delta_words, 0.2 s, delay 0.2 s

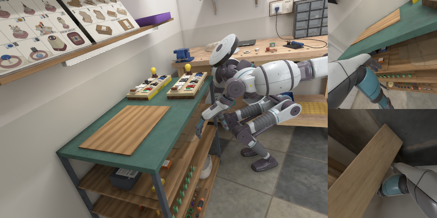R -4 1241 2140, 18 -59 79, 13 81 58, 105, tips 30 58 150, 38 177 119, 5 189 126. L 130 604 875, -1 100 -1, 100 1 9, 119, tips 22 14 152, 30 -130 154, 6 -130 154. Base. Camera 1385, -9 44 89, 98 20 0

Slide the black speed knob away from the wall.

R left 4 down 2 near 14 tipnear 1 open 3t500500500i500500500m502505493 L right 0
